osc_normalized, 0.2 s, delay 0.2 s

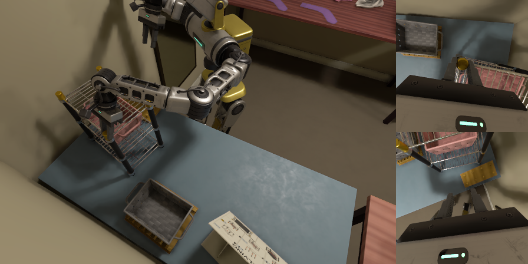R 313 -79 419, 39 17 -91, 42 -91 0, 40. L 606 247 341, 34 14 -93, 40 -92 1, 25. Base. Camera 505 795 986, -24 -51 -82, -89 45 -2

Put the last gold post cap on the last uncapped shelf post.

[0.000, 0.000, 0.000, 0.000, 0.000, 0.000, 0.28, 0.000, 0.000, 0.000, 0.000, 0.000, 0.000, 0.28, 0.000, 0.000, 0.000]
